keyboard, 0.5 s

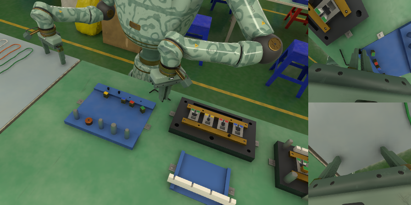R -411 630 851, 0 100 0, -80 0 60, 110. L 92 542 545, 0 100 -1, -91 0 -41, 8. Base. Camera 644, 8 73 68, 99 -11 0

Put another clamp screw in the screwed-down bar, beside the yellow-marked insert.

L> d51 s28 q21 x8
